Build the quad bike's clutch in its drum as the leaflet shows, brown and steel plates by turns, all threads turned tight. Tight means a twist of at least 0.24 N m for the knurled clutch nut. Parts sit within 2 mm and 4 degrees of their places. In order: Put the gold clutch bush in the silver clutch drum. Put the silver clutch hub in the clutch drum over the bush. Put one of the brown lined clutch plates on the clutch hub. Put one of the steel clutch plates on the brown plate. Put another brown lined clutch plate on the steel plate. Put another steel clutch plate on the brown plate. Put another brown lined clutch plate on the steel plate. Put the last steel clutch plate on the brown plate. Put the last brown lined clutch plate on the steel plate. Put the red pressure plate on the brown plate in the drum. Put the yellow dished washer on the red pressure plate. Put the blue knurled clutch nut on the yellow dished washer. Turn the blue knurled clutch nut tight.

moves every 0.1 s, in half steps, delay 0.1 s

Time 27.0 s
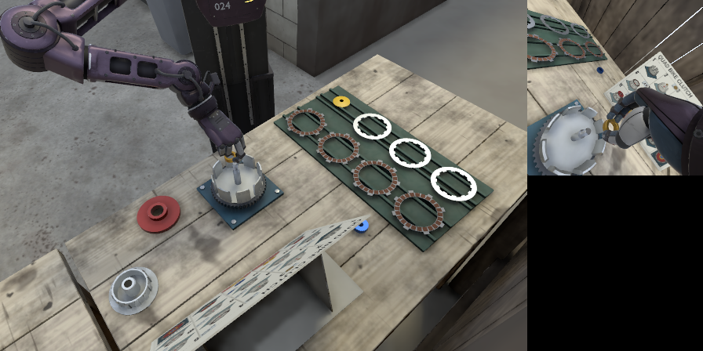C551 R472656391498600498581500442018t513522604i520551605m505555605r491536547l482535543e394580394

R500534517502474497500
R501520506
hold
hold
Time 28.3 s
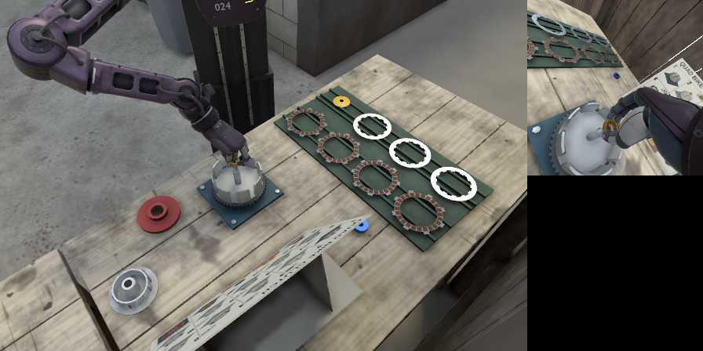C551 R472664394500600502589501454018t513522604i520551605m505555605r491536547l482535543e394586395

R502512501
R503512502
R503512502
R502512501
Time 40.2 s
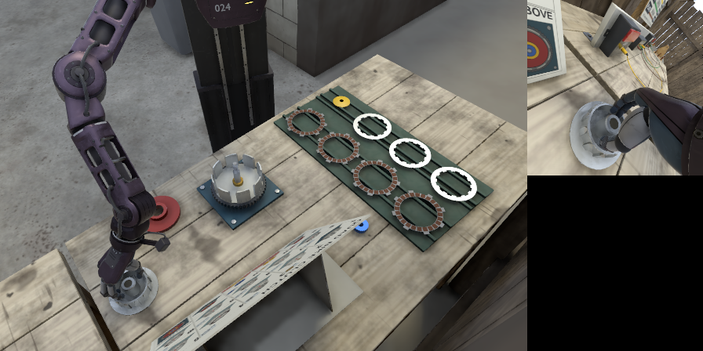C551 R413689327500600500433500425039t513514604i520565605m505566605r492534556l482533550e406602393

Rt500504500i500496500
Ri500496500m500496500
Rt500503500i500496500m500496500
Rt500504500i500496500m500496500
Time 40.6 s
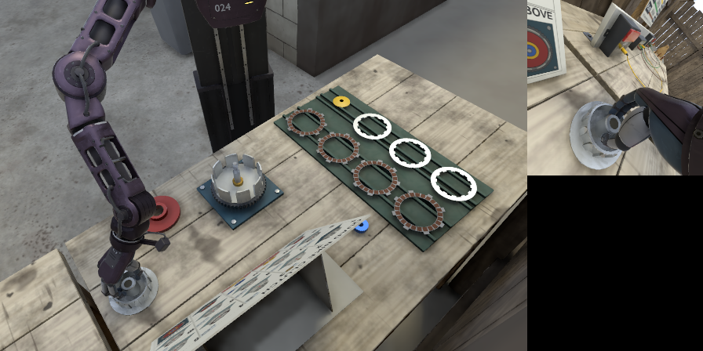C551 R413689327500600500433500425030t513518604i520560605m505561605r492534556l482533550e406602393

Ri500496500m500496500
Ri500498500m500498500
Rt501515496i499493498m500494497r500500498l500500499
Rt502525491i498488496m500489495l501500498
Rt503528489i498487496m500487495r500500497
Rt503528489i498485496m500486495l501500498
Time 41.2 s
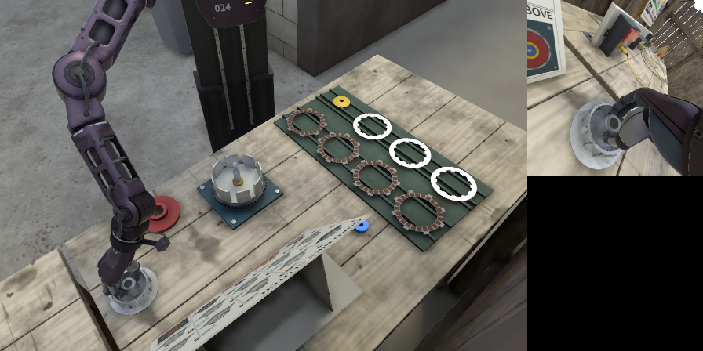C551 R413689327500600500433500425024t513521604i520557605m505558605r492534554l482533549e406602393

Rr500500498l500500498
Rt501523492i498487497m500487496r500500498l500500498
Rt501519494i499490497m500490496r500500498l500500498
R503494502r500500498
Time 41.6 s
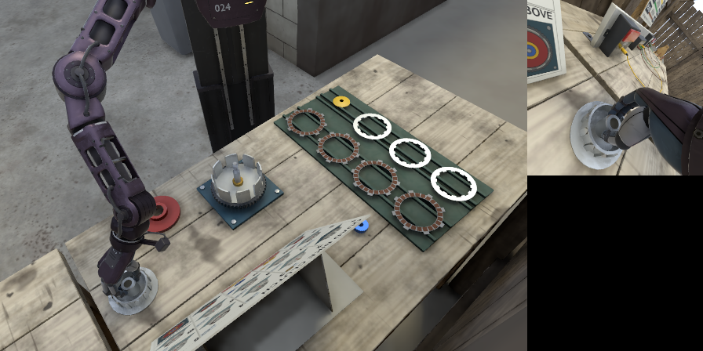C551 R413689327500600500433500426023t513522604i520557605m505558605r492534551l482533546e406602393

R503468502500496500500r500500498l500501498
R503440502500490500500m499490497r500500498
R510424507500478500500t501521493i498490497m499489496r500501498l500501498
R522428510500466500500
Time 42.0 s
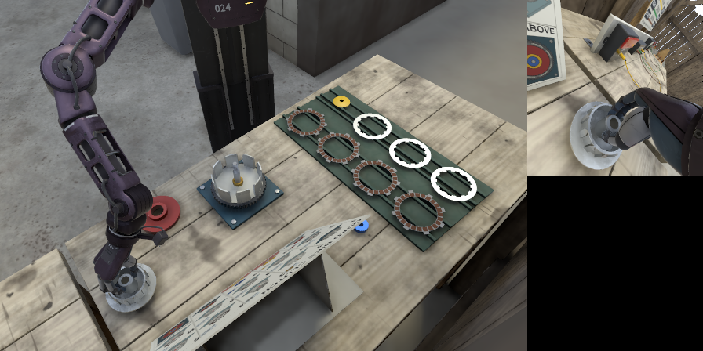C551 R414682327500600500437500423023t513521604i521557605m505558605r492534549l482534544e403598393

R536434515500460500500t502524492i498488497m500487496r500501499l500501499
R548440519500458500500t503526490i498487496m500486495e470458508
R562444523500458500500t503527489i498486495m500485494r500501499e479460505
R572448530500458500500
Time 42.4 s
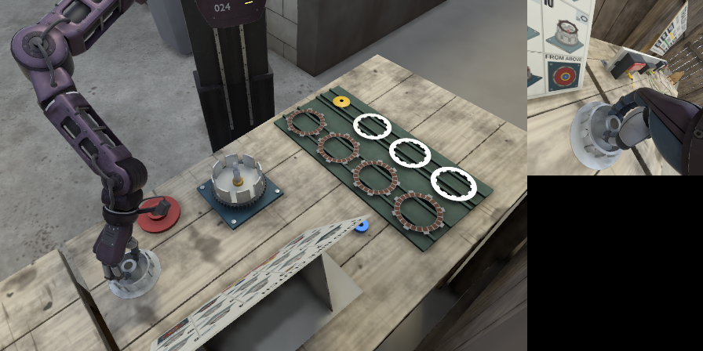C551 R421669330500600500460500408023t512522604i520556605m505558605r492535548l482535543e394589396

R579452538501460498500
R582456543501460498500
R583460548501458498500
R584464554500458500500e498482499
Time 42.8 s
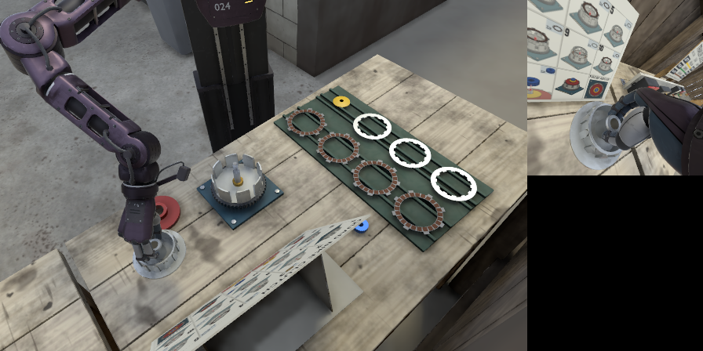C551 R437660337500600500487500401023t512522604i520556605m505558605r492536547l482535543e392584396

R583468563500458500500e503478495
R580472570501458498500
R574476579501458498500
R567478583500458500500
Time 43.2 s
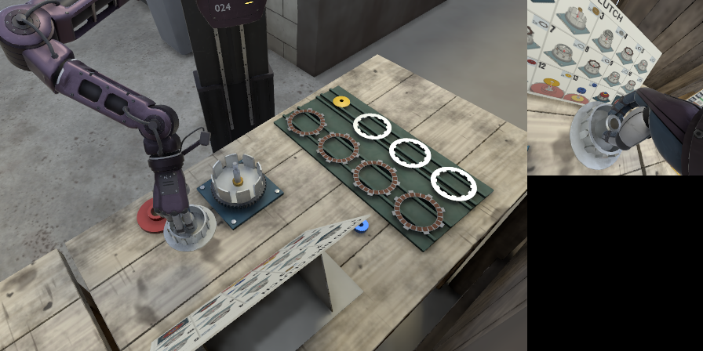C551 R452655349500600500516500401023t512522604i520556605m505558605r492536547l482535543e392580396

R559484587502460501500t504527490i498487496
R552486590502460501500
R545492592503458500500e499498502
R538494592501458498500e496494502
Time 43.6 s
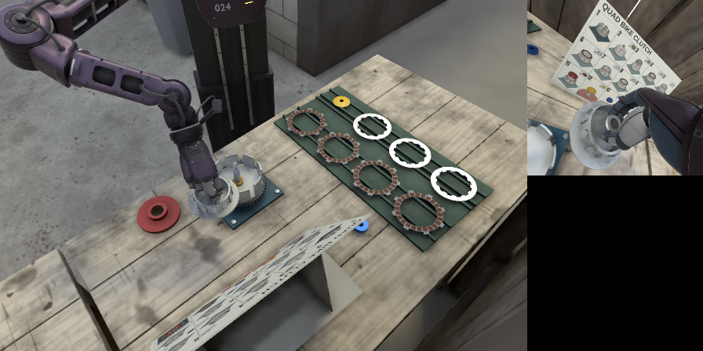C551 R464652366499600500543500410023t512522604i521556605m505558605r492536547l482535543e392580396

R530498589501458498500
R527502584500458500500
R521506575502460501500
R516510567502460501500
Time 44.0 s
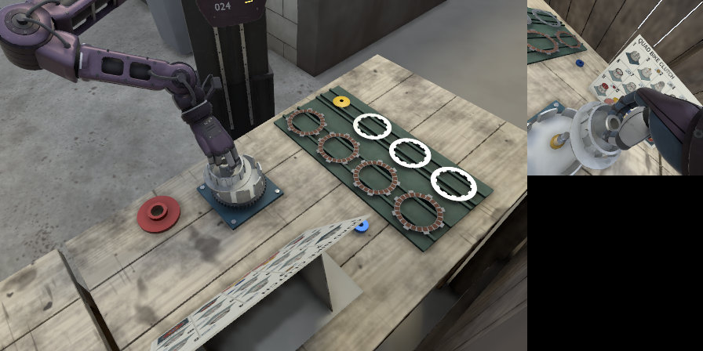C551 R469652383500600500567500426023t513522604i521556605m505558605r492536547l482535543e392580396

R513514555503458500500
R509516543501458498500
R506514526500466500500
R505512513500476500500
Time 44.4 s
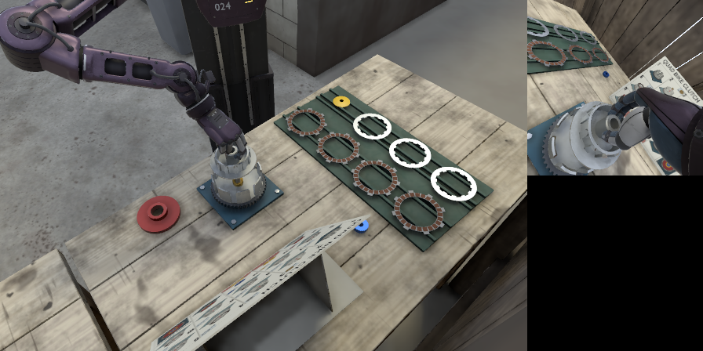C551 R471655393500600501585501447023t513522604i521556605m505558605r492536547l482535543e392581396

R504508505500486500500
Rt505527490
hold
hold
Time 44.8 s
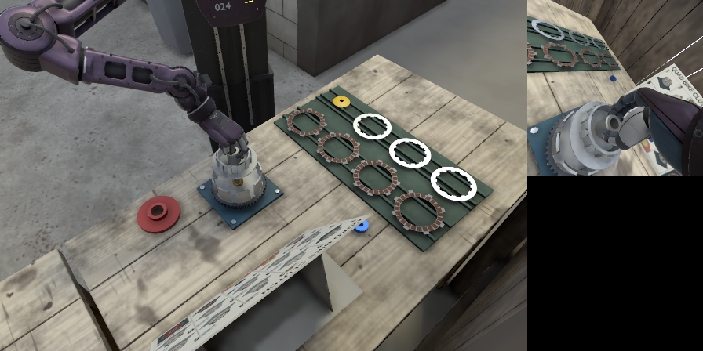C551 R472656394500600500589501455023t513522604i521556605m505558605r492536547l482535543e392581396

hold
hold
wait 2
R500500503
Rt502528489
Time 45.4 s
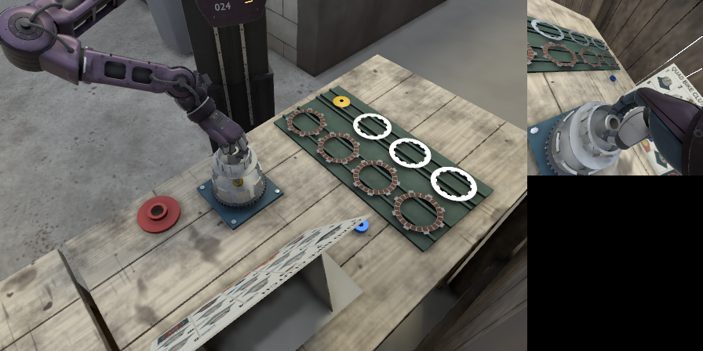C551 R472656394500600500589501455023t515521604i521556605m505557605r492536547l482535543e392581396

R500504503498500499500
R502506504
R503510502
R502510501
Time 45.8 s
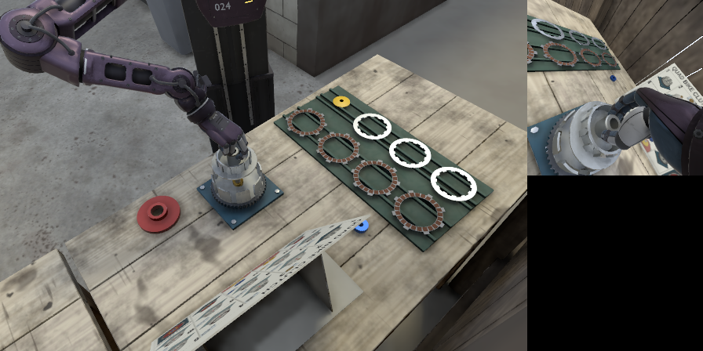C551 R472657394500600500589500455023t514522604i521556605m505557605r492536547l482535543e391582396

R502512501
R502510501
R503510502
R502510504
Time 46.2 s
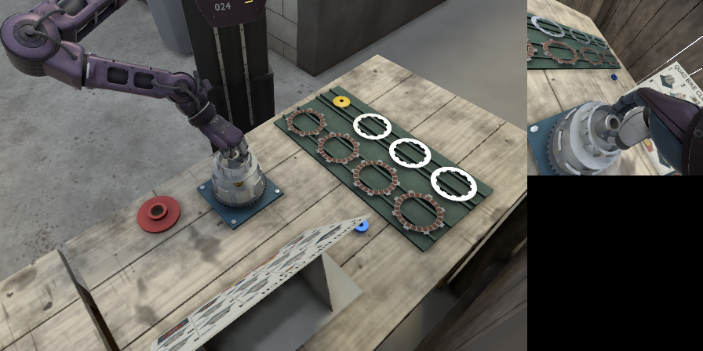C551 R472660394500600500589500455023t514522604i521556605m505557605r492536547l482535543e392584396

R500510503
R502510501
R502512501t501527490
R503512502
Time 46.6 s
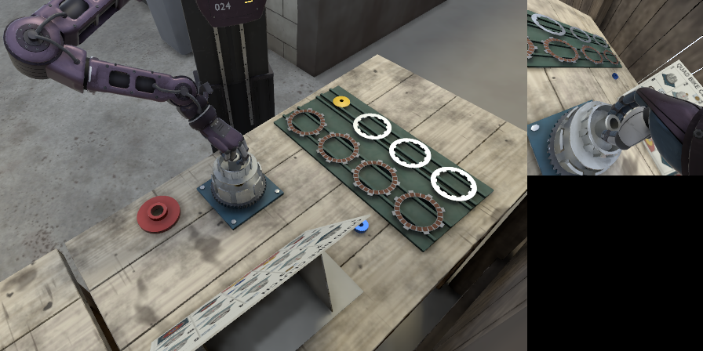C551 R472662394500600500589500455023t514522604i521556605m505557605r492536547l482535543e392586396

R502510501
R500510503
R500510503
R502512501
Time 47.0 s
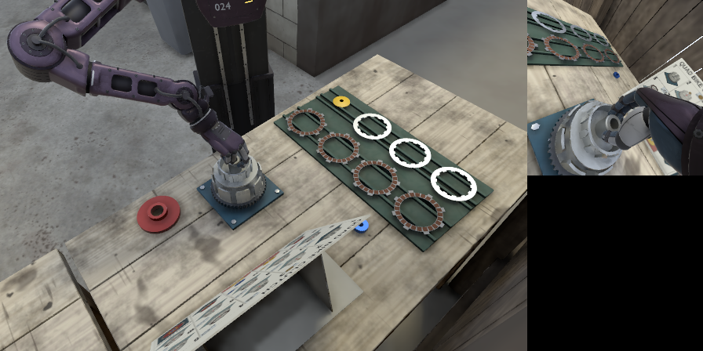C551 R472665394500600500589500455023t513521604i521556605m505557605r492536547l482535543e392588397

R502512501499500502500
R502512501
R503510502
R502510501
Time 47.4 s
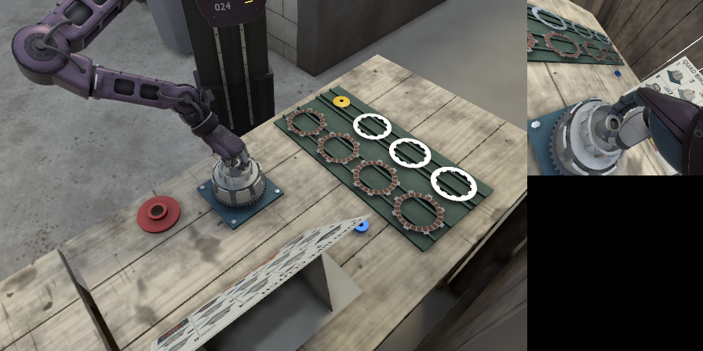C551 R472668394500600500589500455023t513521604i521556605m505557605r492536547l482535543e393590397

R500510503
R500510503
R502510501
R502510501t504528490
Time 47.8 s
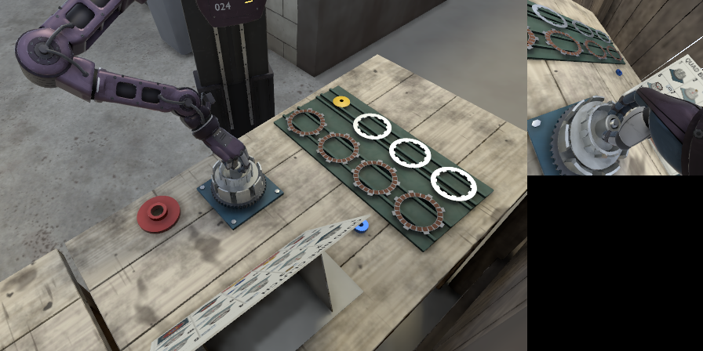C551 R472670394500600500589500455023t513521604i521556605m505558605r492536547l482535543e393592397

R503512502
R503512502
R502510501
R500510503
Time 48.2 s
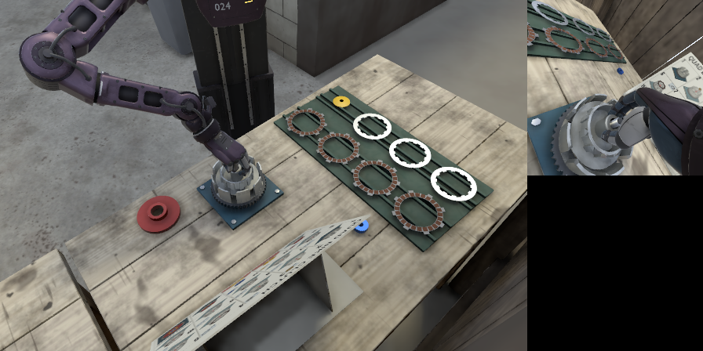C551 R472673394500600499589500455023t513521604i521556605m505557605r492536547l482535543e394593397

R500510503
R502510501
R502510501
R502510501
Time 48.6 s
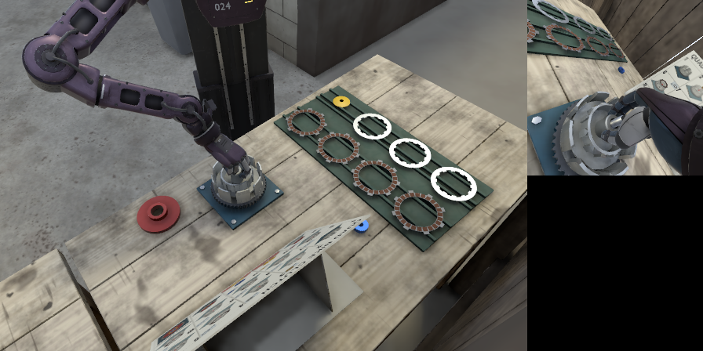C551 R472675394500600499589500455023t514521604i521556605m505557605r492536547l482535543e394595397

R500508503
R502498501
hold
hold
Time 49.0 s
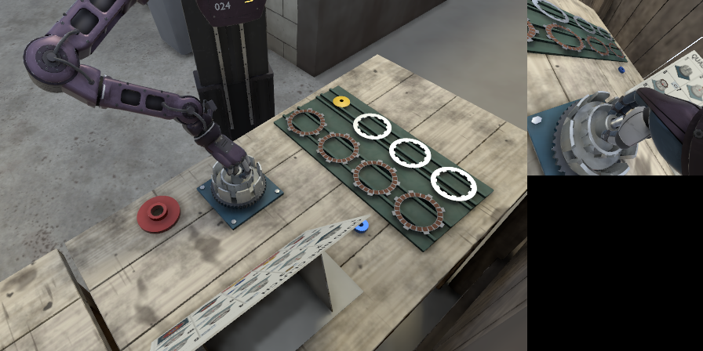C551 R472675394500600499589500455023t514521604i521556605m505557605r492536547l482535543e394596397

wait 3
R500500503t501517495i498492498m500491497
Rt500503500i500499500m500498500
Rt500498500i500502500m500502500
Rt500497500i500504500m500504500
Rt500492500i500508500m500508500r500500501l500500501
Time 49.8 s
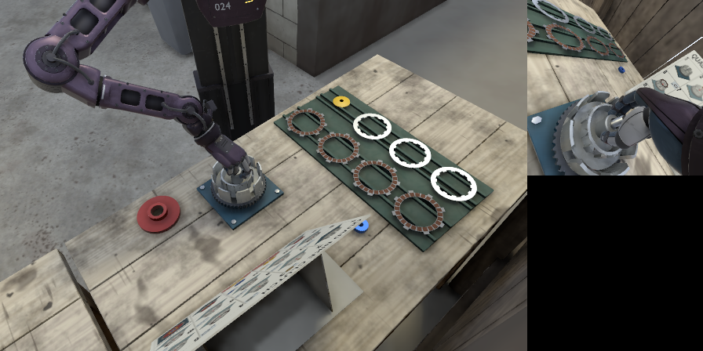C551 R472675394500600499589500455027t514519605i521558605m505559605r492536547l482535543e394596397

Rt500491500i500510500m500510500r500498503l500499503
R502498501t499494500i500506500m500505500r500499505
Rr500499503l501498504
Rt499500500r500500502l500500503
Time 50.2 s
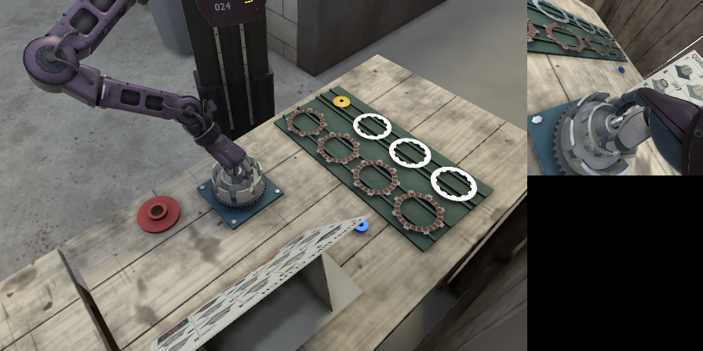C551 R472675394500600499589500455043t513511605i521567605m505568605r492534551l482534546e394596397

Rm500499500r500500502
Rt500501500l500500501
Ri499500500r500500502l501499502
Rl500500501
Rr500500502l500500501
hold
R503498502
R503474502
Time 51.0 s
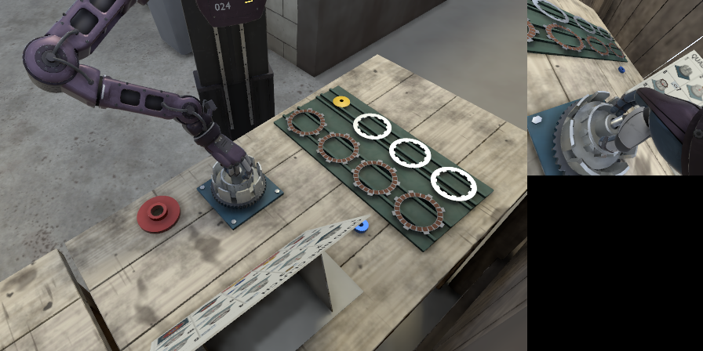C551 R472675394500600499589500455042t513512605i520567605m505567605r492534555l482533550e394595397

R503442502
R512414504
R529406508e510444482
R557420516e543458466
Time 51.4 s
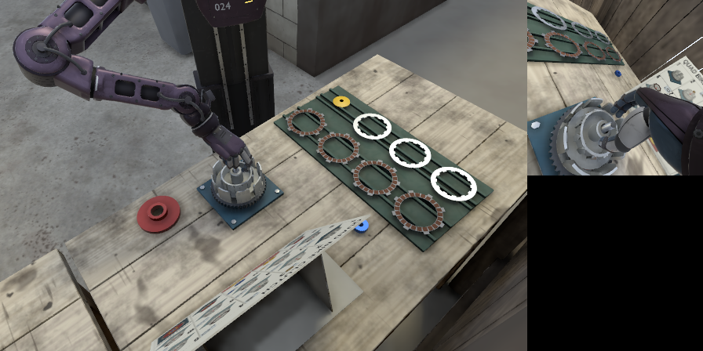C551 R472666394500600499589500454042t513512605i520567605m505567605r492534555l482533550e393590397

R584444522e575480455
R604470526e604504453
R607490528e611520460
R591510527e594530473
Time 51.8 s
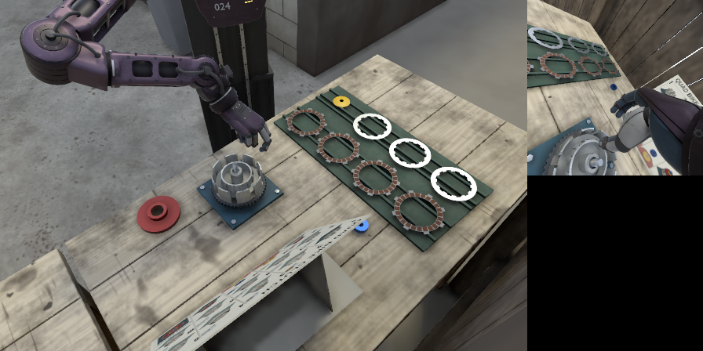C551 R487653398499600499589500455042t513512605i520567605m505567605r492534555l482533550e406585389

R565520518e570530488
R535518512e538520495
R513510506
hold
